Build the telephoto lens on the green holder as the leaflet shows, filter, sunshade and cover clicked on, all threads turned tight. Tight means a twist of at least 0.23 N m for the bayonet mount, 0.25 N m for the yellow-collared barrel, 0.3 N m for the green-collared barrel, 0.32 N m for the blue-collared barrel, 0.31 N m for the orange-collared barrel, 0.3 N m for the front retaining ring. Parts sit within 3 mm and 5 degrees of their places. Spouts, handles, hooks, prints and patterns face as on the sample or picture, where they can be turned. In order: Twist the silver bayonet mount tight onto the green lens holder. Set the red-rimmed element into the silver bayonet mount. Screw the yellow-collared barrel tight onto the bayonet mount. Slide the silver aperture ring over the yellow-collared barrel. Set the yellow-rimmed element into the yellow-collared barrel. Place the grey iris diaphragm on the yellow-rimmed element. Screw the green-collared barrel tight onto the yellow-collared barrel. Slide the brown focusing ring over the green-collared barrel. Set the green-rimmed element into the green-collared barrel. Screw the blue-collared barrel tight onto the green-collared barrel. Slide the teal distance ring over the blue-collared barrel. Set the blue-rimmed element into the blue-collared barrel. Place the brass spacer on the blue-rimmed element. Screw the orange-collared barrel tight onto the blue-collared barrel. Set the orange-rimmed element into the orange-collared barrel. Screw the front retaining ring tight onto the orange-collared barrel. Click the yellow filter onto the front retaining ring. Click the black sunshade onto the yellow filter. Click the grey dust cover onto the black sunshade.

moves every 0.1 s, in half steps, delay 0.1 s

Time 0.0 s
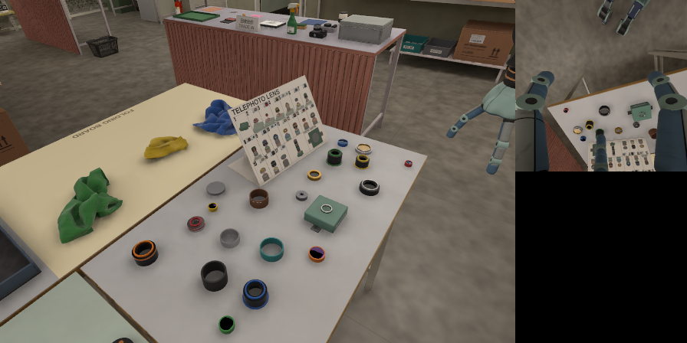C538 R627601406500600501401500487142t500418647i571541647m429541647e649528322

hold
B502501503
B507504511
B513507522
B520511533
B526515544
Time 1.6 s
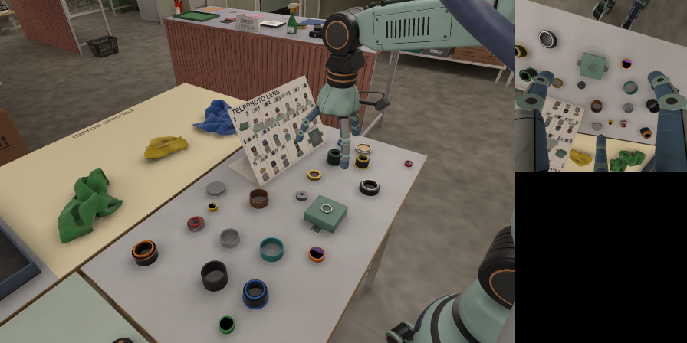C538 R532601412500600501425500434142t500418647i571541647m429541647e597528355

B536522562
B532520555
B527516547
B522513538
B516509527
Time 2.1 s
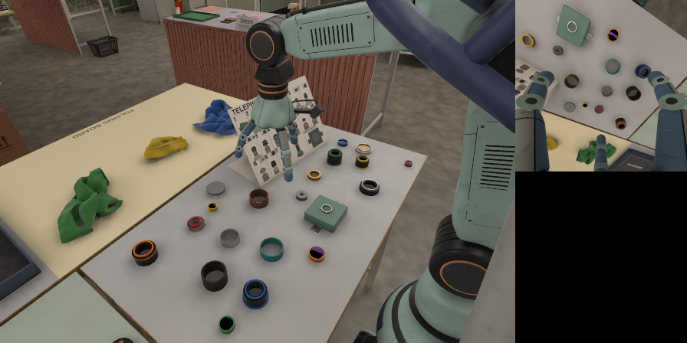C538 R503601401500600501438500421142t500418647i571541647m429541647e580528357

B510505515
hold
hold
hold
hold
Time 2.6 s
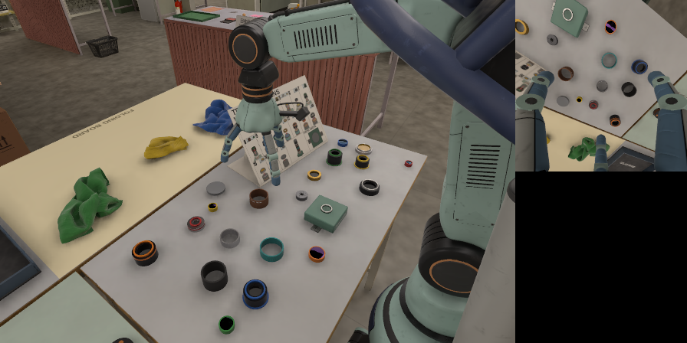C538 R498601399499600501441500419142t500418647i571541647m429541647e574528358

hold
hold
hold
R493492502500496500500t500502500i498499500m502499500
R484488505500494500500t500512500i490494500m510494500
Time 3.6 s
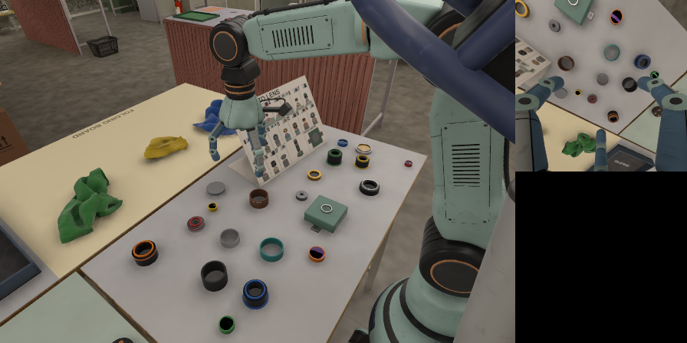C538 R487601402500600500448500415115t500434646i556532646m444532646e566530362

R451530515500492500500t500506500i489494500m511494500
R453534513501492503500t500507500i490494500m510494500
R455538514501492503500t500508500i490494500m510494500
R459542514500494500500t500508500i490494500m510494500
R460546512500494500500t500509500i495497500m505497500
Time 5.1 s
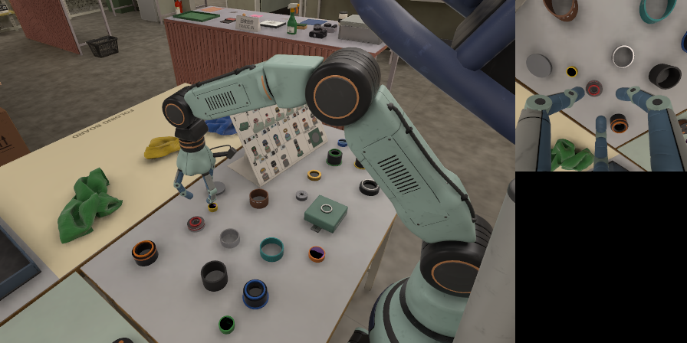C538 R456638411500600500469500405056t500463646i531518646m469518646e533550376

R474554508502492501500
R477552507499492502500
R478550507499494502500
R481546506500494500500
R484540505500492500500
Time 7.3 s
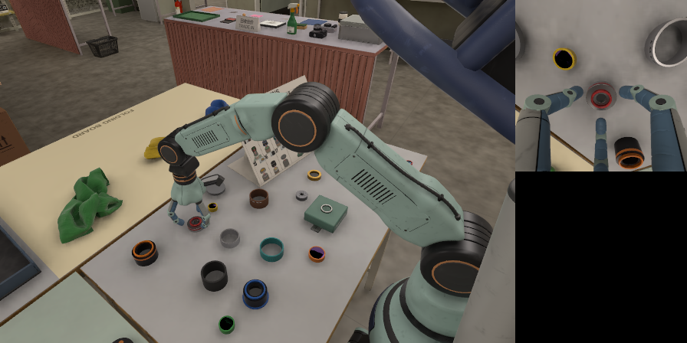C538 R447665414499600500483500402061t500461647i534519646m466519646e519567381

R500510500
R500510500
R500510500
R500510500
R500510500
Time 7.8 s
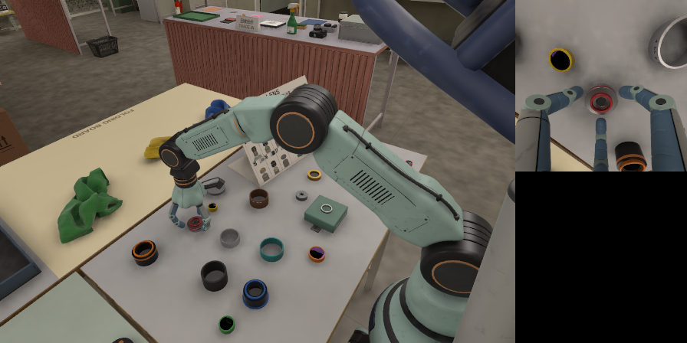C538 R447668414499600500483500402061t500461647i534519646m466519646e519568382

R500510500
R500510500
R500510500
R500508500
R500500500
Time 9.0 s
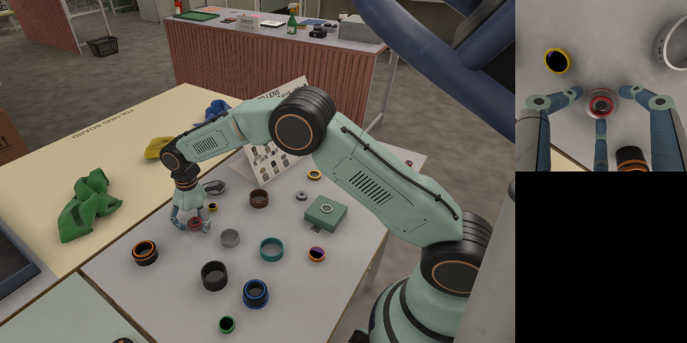C538 R447670414499600500483500402061t500462647i533519647m466519646e518569382

R503496499t500515496i481489494m518490494
Rt500520492i475486488m525486488
Ri477487489m523487490
Ri479487490m521488491
hold
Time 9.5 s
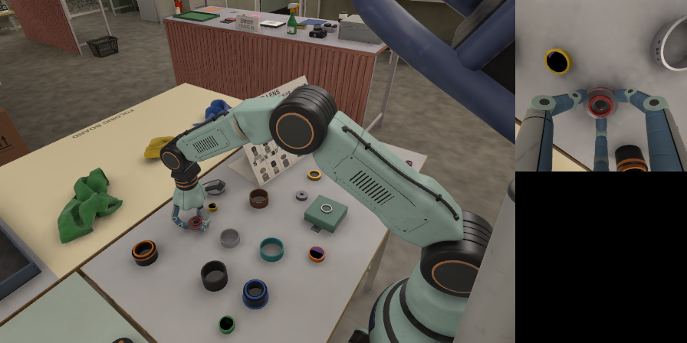C538 R447669414499600500483500402043t500470645i525515645m475515645e519568382

Rm521487491
hold
R508490501
R523474501500496500500
R547464504500492500500
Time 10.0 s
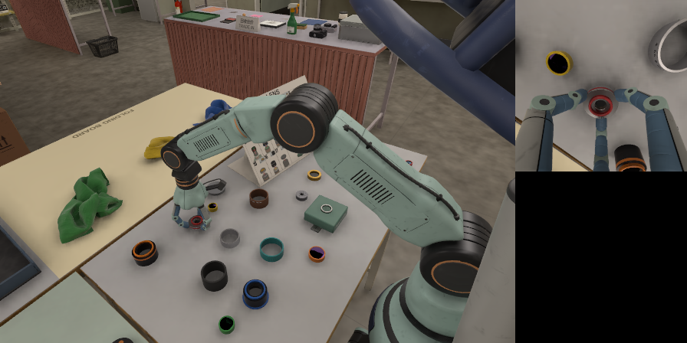C538 R449667414499600500484500401043t500470645i525515645m475515646e521565381

R576466505500490500500
R595472507501488498500
R600476509501488498500
R603480508500488500500
R605482509498488499500
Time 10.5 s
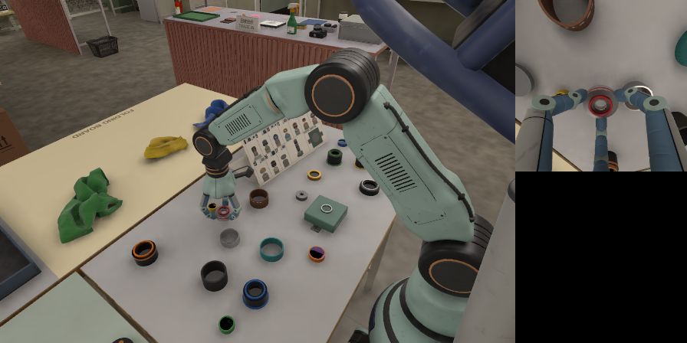C538 R474659416499600501495501400043t500470645i525515645m475515646e537548379

R603484508499488497500i479486490m520486490
R603486508501488498500
R603488508501488498500
R603492508501490498500
R603494508499490497500
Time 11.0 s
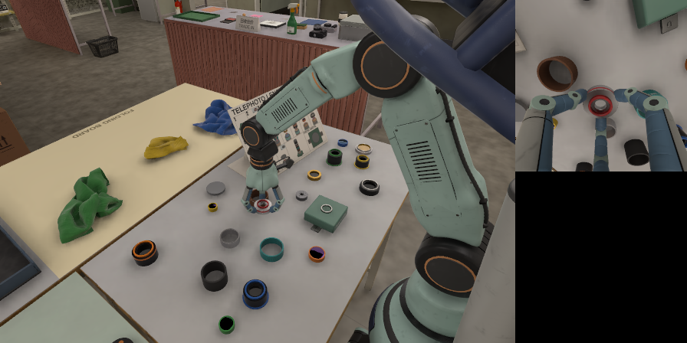C538 R500656418499600501505501400043t500470645i525514645m475514645e551539376

R603494508499488497500
R603496508501488498500
R603500508501488498500
R601502507501488498500
R590504508501490498500
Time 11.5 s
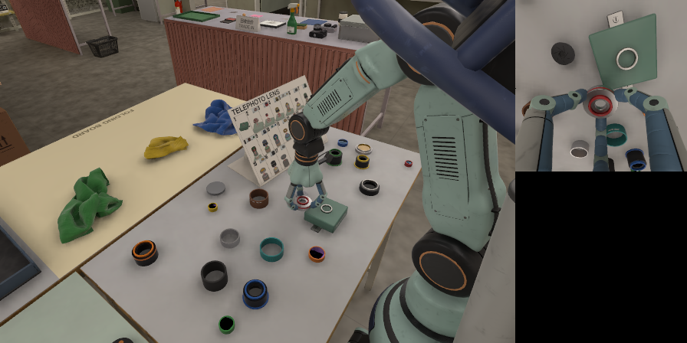C538 R532655421499600501517501401043t500470645i525514645m475514645e567531370

R574510506501490498500
R554518504501488498500
R531516502500490500500i480485490
R512508502
hold
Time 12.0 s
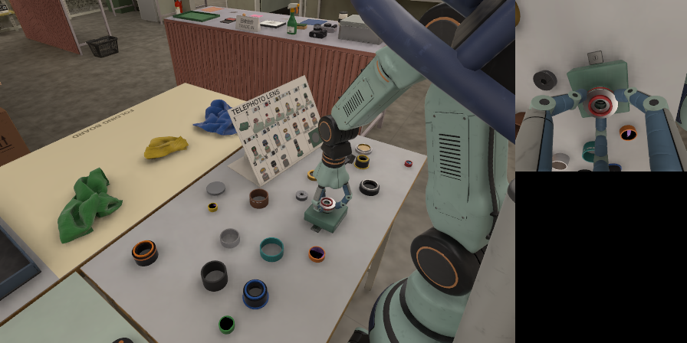C538 R544658422499600501525501403043t500470645i525514645m475514645e570531370

R500500500501500498500
hold
hold
R500502500
R502506501
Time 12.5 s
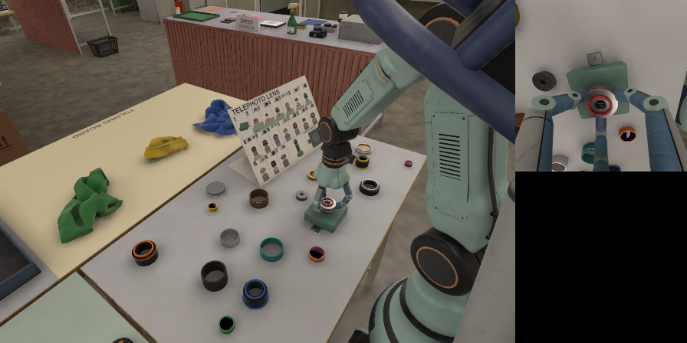C538 R544659422500600501525501403043t500470645i525514645m475514645e570531370

R502508501
R500510500
R500510500
R500510500i480485490m520485489
hold
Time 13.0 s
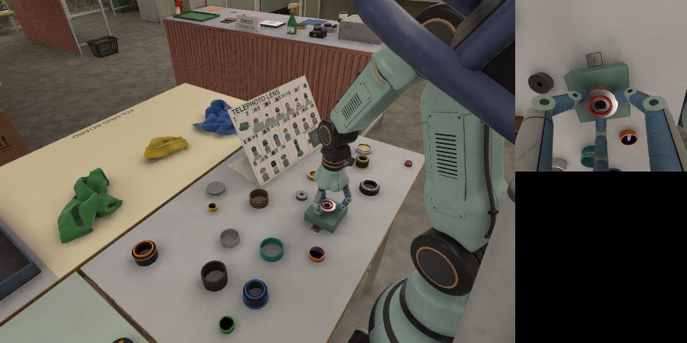C538 R544661422500600501525501403043t500470645i525514645m475515646e569531372

R500500500
hold
hold
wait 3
R502500501500544500500
R500500500500588500500
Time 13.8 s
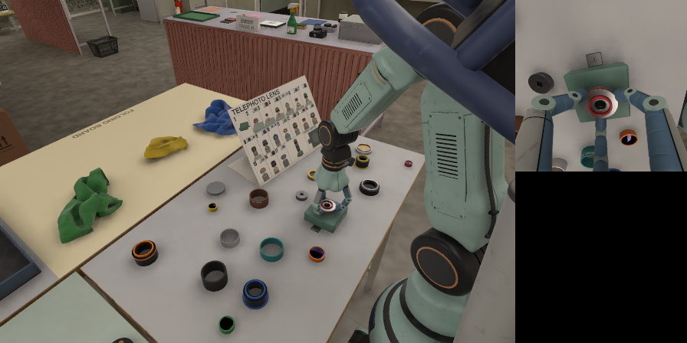C538 R544661422500600501521501402043t500470645i525514645m474514646e569531371

R499500502500604500500
R499500502499604502500
R499500502499604502500
R502502501500606500500
R502502501500604500500
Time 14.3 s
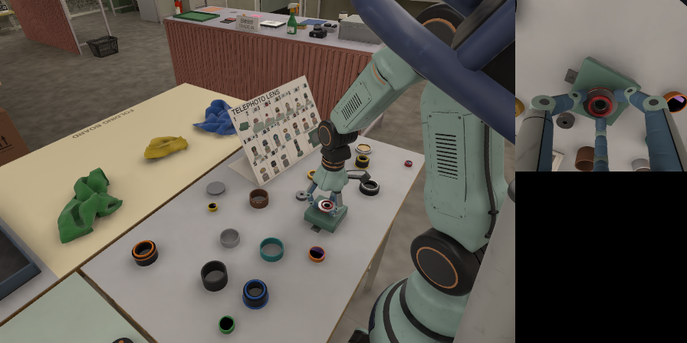C538 R544661422500600501431501427043t500470645i525514645m475514646e569531372

R502500501500606500500i481485490m520484489
R502500501499604502500
R502502501499604502500
R502500501500604500500
R502500501500604500500
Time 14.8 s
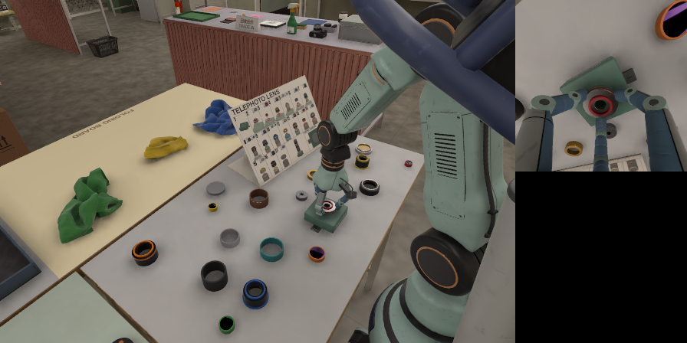C538 R544661422500600501404500527043t500470645i525514645m475514646e569531372

R502502501499598502500
R502500501499588502500
R503500499500576500500
R503502499500564500500
R501500498500554500500
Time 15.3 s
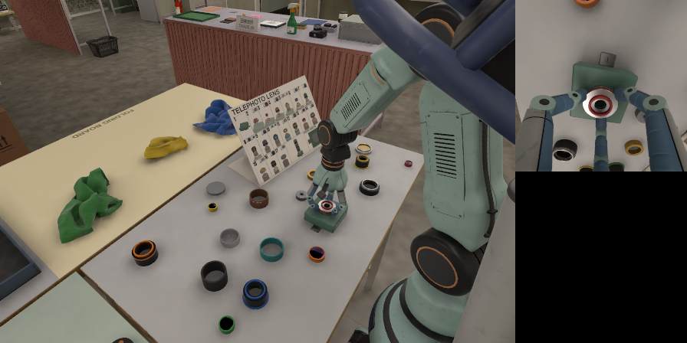C538 R544661423500600501447499585043t500470645i526513645m475515646e569532372

R501500498500544500500
R501500498500536500500i480487490m518482489
R501500498500528500500
R499500497502520501500i478489490m516480489
R499500497502512501500
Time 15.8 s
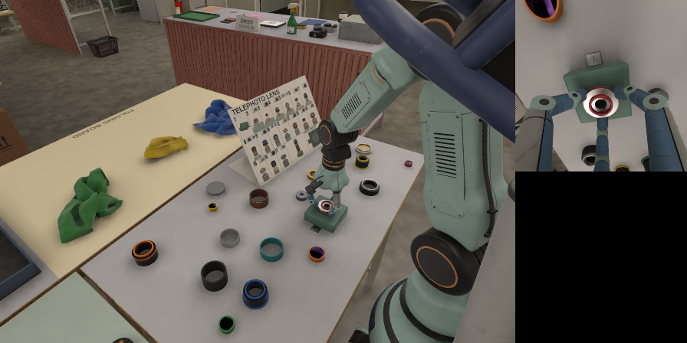C538 R545661423500600501480499598043t500470645i528511645m477516645e569532372

R498500499500508500500i477490490m516479489
R498500499500508500500
R498500499500508500500
R498500499501508498500i477491490m516479489
R498500499501508498500
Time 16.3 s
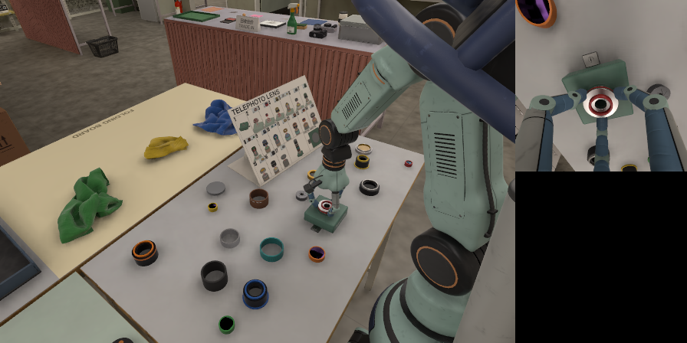C538 R545661423500600501486499599043t500470645i527512645m476516645e569532372

R499500497500508500500
R498500499500508500500
R498500499500508500500i476492491m515478489
R498500499502508501500
R499500502500498500500i474492489m516484490
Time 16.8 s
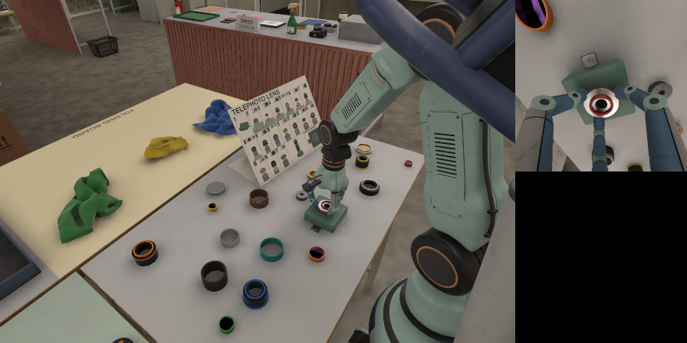C538 R545661422500600501491499600042t500470645i528512646m474507644e569531372

Rm517490492
R497500501i474491489m518492492
hold
Rm519493492
Rt500512496i483493494m513495495
Rt500503499i496498499m503499499
Rt500498500i501501500m499500500
Rt500496500i502502500m497501500
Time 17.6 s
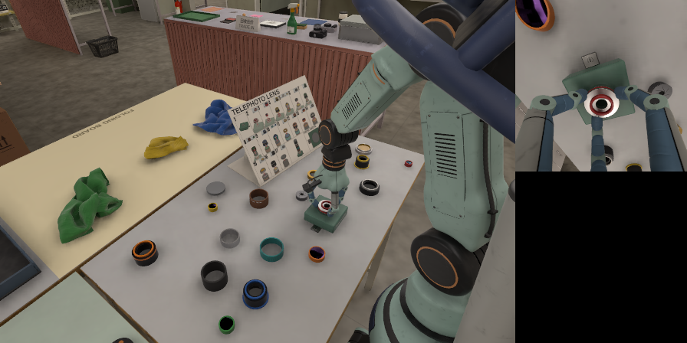C538 R545661422500600500489500599045t500469646i529513646m473508645e569532372

Rt500494500i505504500m493505500
R500502500500498500500t500492500i506506500m492509501
R500494500t500494501i504505501m494510502
R502470501t500497501m498507502
R509454505500498500500m500504501
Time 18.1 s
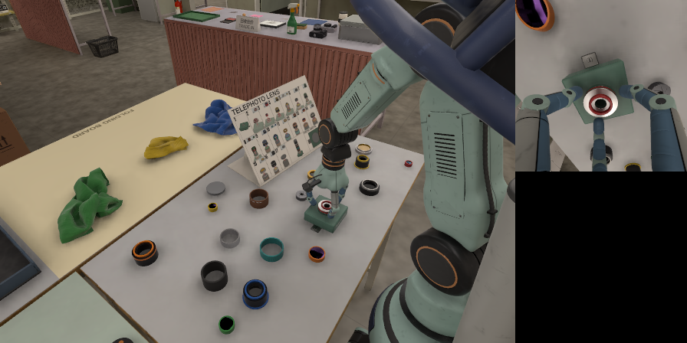C538 R545659423500600500488500599063t500460646i535519647m465518646e570531370

R531460521500488500500
R551474541500480500500t500508500i492496500m508497500
R572486556500476500500t500512500i489494500m511495500
R582494562501476498500t500512500i489494500m511495500
R586496563501476498500t500504499i494497498m506497499
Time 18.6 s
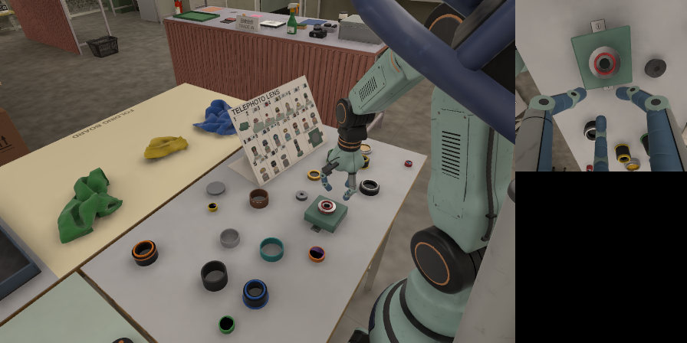C538 R560652434500600500471500596043t500471647i526515647m474515647e574530371

R586498563501476498500t500501500i498499500m501499500
R585502565501476498500t500505499i493496498m506496498
R585504565501476498500t500513496i486492494m514492494
R587506566501476498500t500501500i499499500m501499500
R586508563503476499500i505503502m496502502
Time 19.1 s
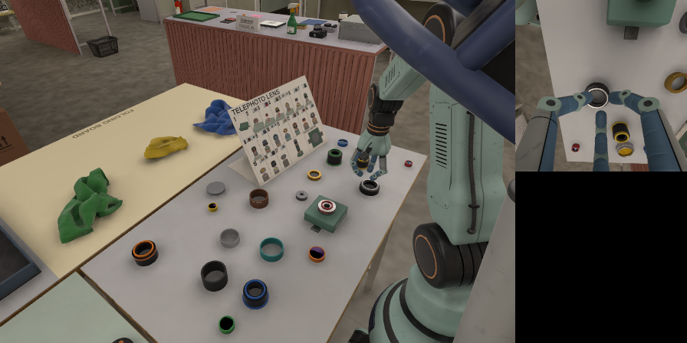C538 R582652450500600500452500588021t500480644i515509643m484509643e577533382

R588510564503476499500
R585512565501478498500
R585514565501476498500
R585516565501476498500
R586516563503476499500
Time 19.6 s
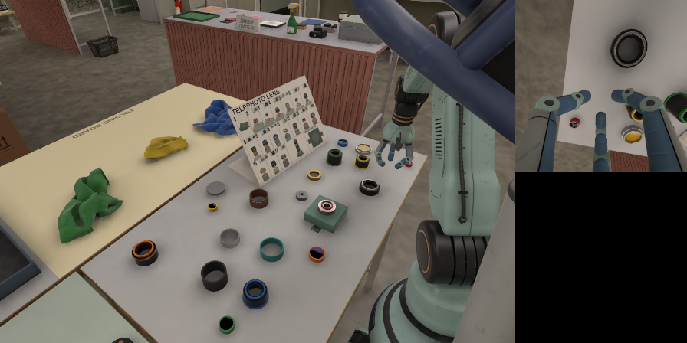C538 R608655470500600500432500573036t500474646i523513647m478513646e589543401

R584518563503476499500
R577522558501476498500
R567524551501476498500
R548526538502476501500
R530522523502480501500
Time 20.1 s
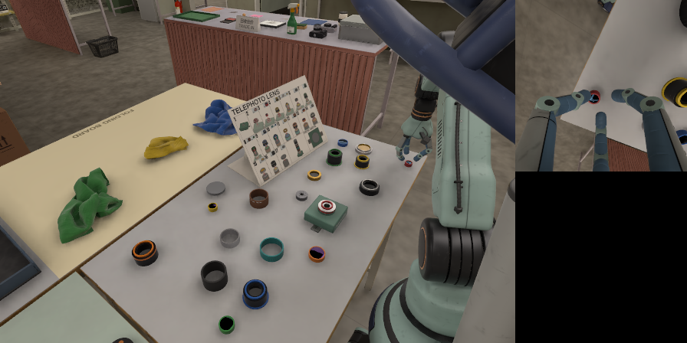C538 R627661484500600500417500556036t500474646i523513647m478513646e600554414

R514512509501490498500
hold
hold
hold
R500512500
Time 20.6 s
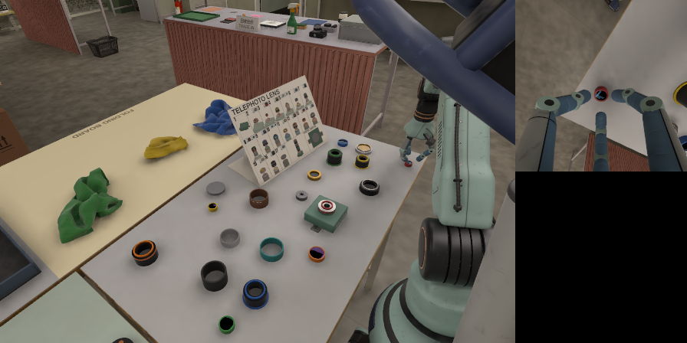C538 R629663485501600500414500552036t500474646i523513647m478513646e601556416

R500524500
R498526499
R498522499
R500514500
R502506501
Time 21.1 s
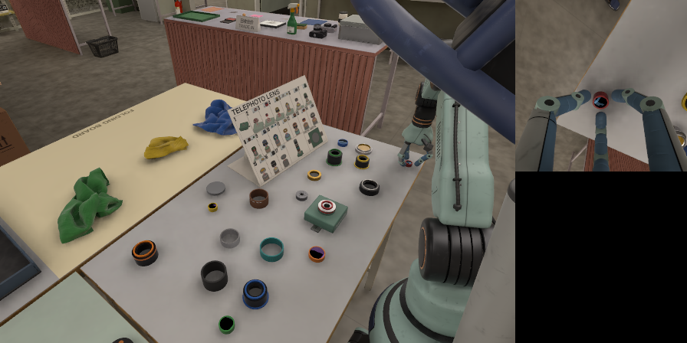C538 R629668485501600500415500552036t500474646i523513647m478513646e601558417

R500502500
Rt500505500i495497500m505497500
Rt500503500i498499499m502499499
Rt500505498i493496497m507496497
Rt500504500i496498500m504498500
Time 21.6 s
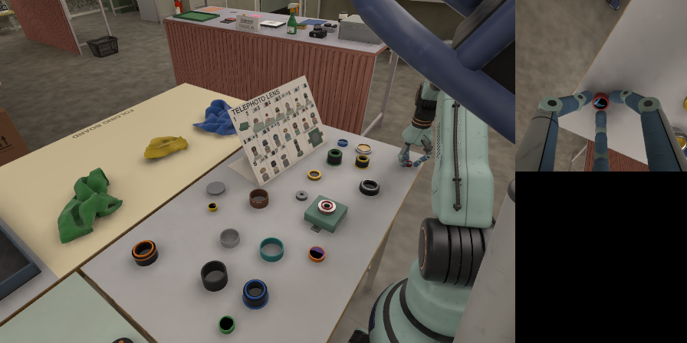C538 R629669485501600500415500552028t500478646i519511646m481511645e601558418

Ri498499501m502499501
Rt500499501i499499501m499501501
Rt500501499i497498498m503498498
Rt500506497i491495495m509495495
Rt500508496i489494494m511494494
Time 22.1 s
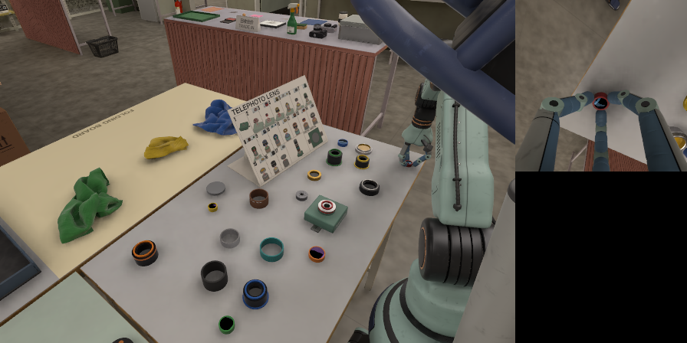C538 R629669485501600500415500552022t500480646i516509645m484509645e601558418

R499498497i491495495m510495495
R487482489500492500500t500508497i490494496m510494496
R468466476500484500500
R443462457500478500500
R422466444500474500500
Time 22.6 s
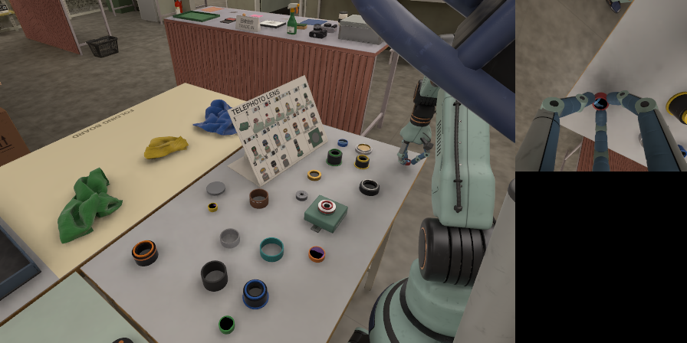C538 R624664481501600501411500545021t500481645i516509645m484509645e599554414

R414472437500472500500
R415476435499472502500t500510496i488493494m512493494
R413478434497474501500
R412480436497474501500
R412482436499474502500
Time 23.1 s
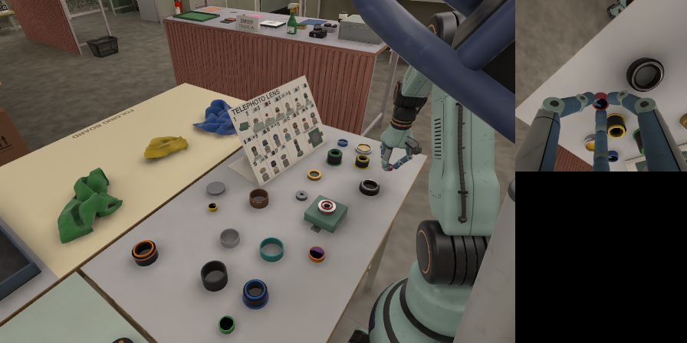C538 R598656462501600501402500518021t500481646i516509645m485509645e584539395

R413482434499474502500
R411484433498472499500
R411488433498472499500
R412490436499474502500
R410492435499474502500
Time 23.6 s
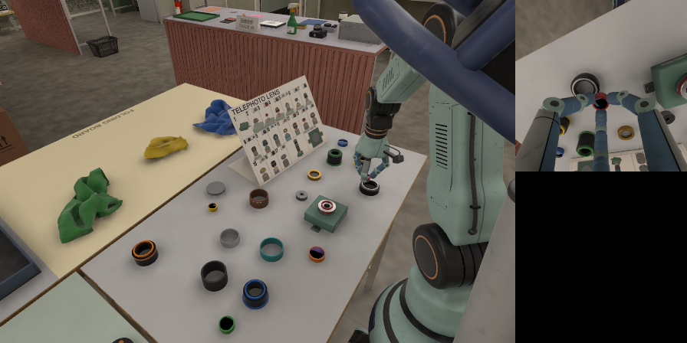C538 R576653445501600501400501495021t500481646i516509645m485509645e577533381

R409494433497474501500
R413496434497474501500
R415500439499472502500
R421504445499472502500
R441510456497474501500
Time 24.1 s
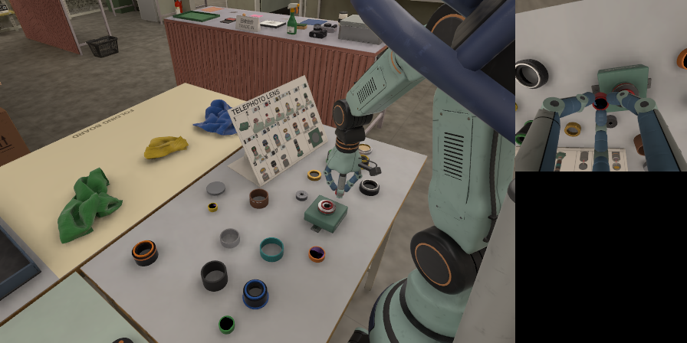C538 R550652426501600502406501467021t500481646i516509645m485509645e573529367

R461514472497476501500
R479512487499484502500
hold
R499500502499500502500
hold
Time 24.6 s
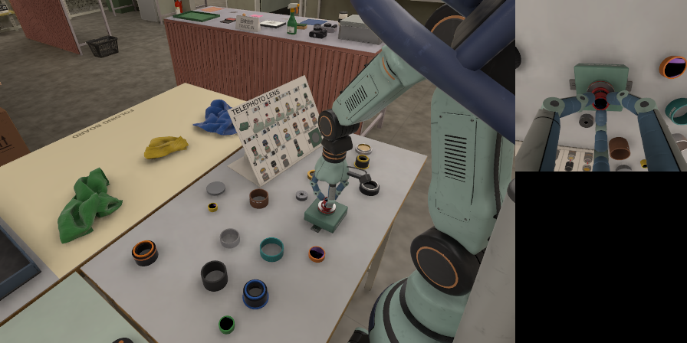C538 R544654422500600501410501456021t500481646i516509645m485509645e572530367

hold
R500502500
R500504500
R500508500
R500510500
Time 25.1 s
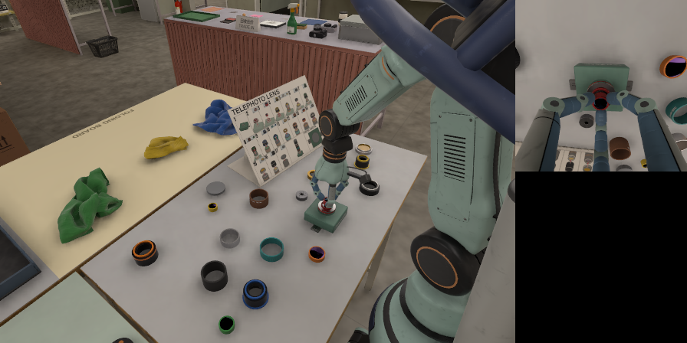C538 R544655422500600501410500456021t500481646i516509645m485509645e572530367

R500510500
R500508500
R500506500
R500506500
R500500500
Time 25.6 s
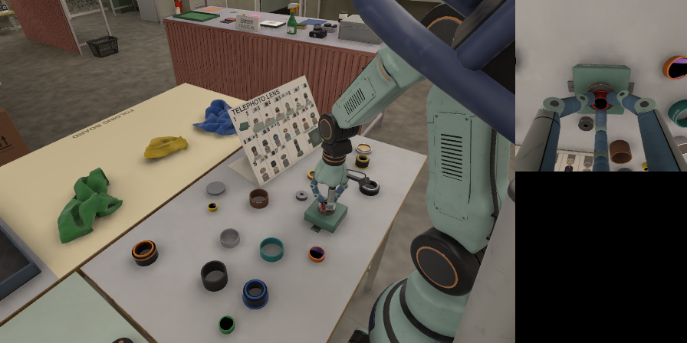C538 R544657422500600501410500456020t500481646i516509645m485509645e571530369

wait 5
Rt500509496i489494494m510493494
Rt500504499i495497498m505497498
Rt500499500i501500500m499500500
R500500500500498500500t500497500i502501500m498501500
Rt500496500i504502500m496502500
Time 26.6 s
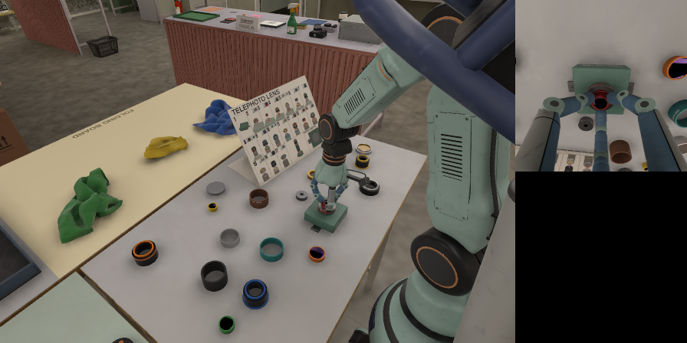C538 R544657422500600501410500456023t500479646i517509646m484509646e571530369

R500498500t500500499i500500499m500500499
R503480503500498500500t500497500i504502500m496502500
R507464511500494500500t500487501i512508501m487508501
R522466533500488500500i513508501
R537476557500482500500m490506501
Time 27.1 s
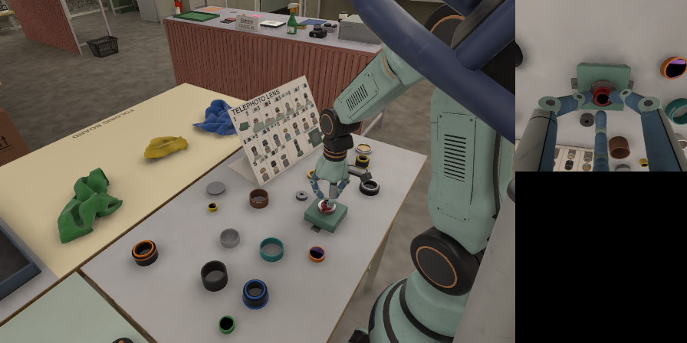C538 R545653423500600501411500453035t500474646i522512646m479512646e572529366

R548486576500478500500t500496500
R552492581501478498500m498501500
R556496583501480498500
R556500583500480500500
R555502585500478500500
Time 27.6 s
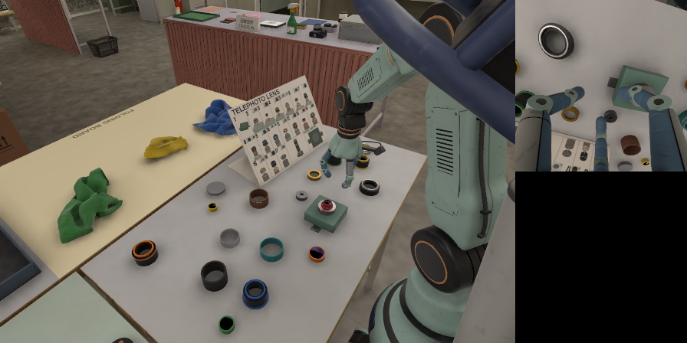C538 R560648445500600500423500436057t500464647i531518646m469518646e573533379

R554504582501478498500
R554508582503478499500
R554512582503478499500
R555516585503478499500
R554518582503478499500
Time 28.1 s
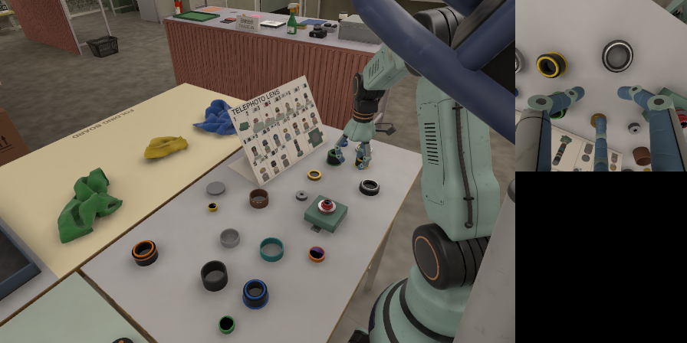C538 R575650468500600500439500421057t500464647i532518646m468518646e577541398

R549520574503480499500
R544522564500480500500
R532524547500478500500
R521526531503480499500
R507516515503488499500
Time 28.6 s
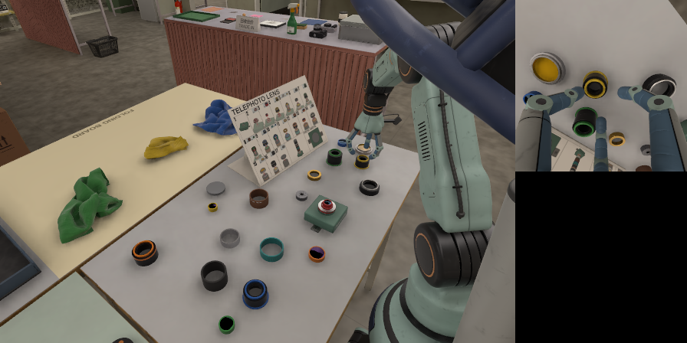C538 R586656485500600500454500411057t500463647i532518646m468518646e581550410

hold
hold
hold
R501514498
R500528500
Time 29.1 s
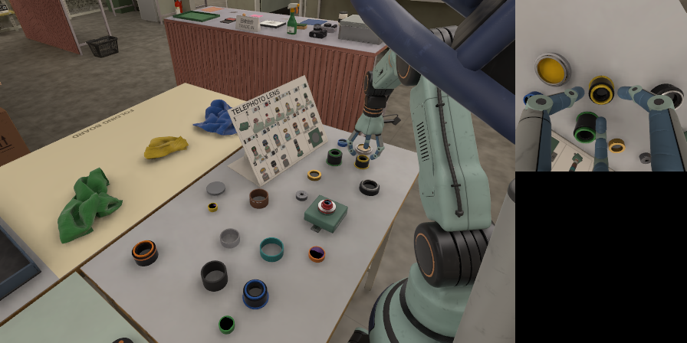C538 R587658487500600501459501409057t500463647i532518646m468518646e581552412

R500534500
R500532500
R500526500
R500518500
R500512500
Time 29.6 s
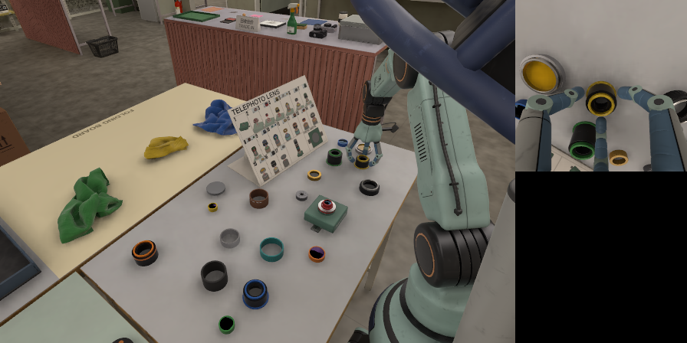C538 R587666487500600501459501409057t500463647i532518646m468518646e581555415

R500508500
hold
Rt500506500i495497500m505497500
Rt500502500i498499500m502499500
Rt500509497i490494497m510494497
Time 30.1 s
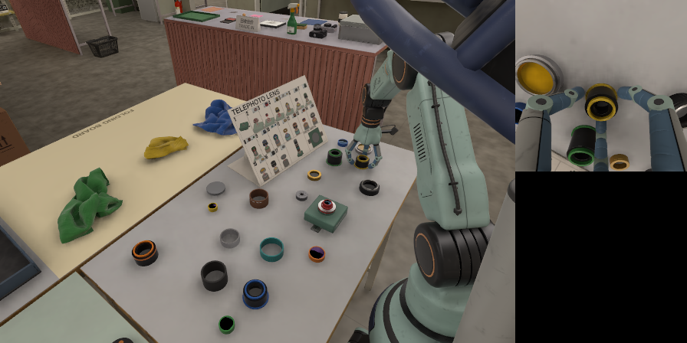C538 R587668487500600501459501409052t500466647i530517646m470517646e581555415

Rt500505500i496498500m504498500
hold
Rt500502500i497498500m503498500
Rt500509496i487492494m513492494
Rt500516493i478487489m522487489
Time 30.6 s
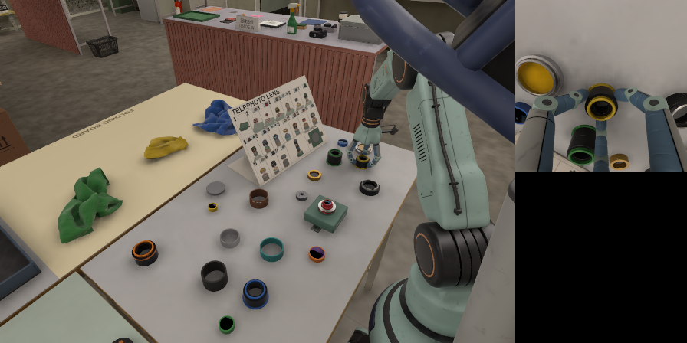C538 R587667487500600501459501409044t500471647i526515646m474515646e581555415

Rt500517493i477487489m522487489
R499496497
R490480486500494500500i479489490
R481462470500486500500
R463454447500480500500
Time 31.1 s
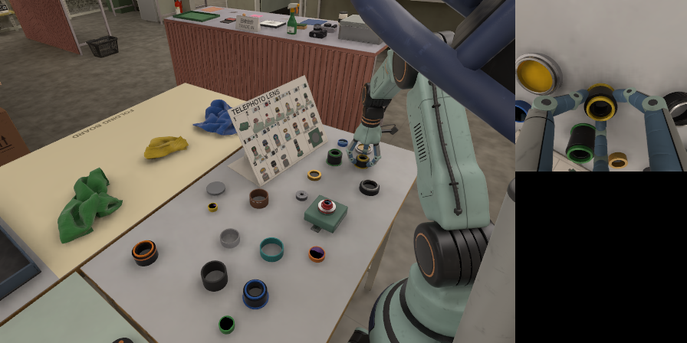C538 R586665485500600501462501408040t500472646i524513645m476514645e580551411

R449458426500478500500
R445464415500478500500
R443468413500476500500
R441470412497476501500
R441474412497478501500
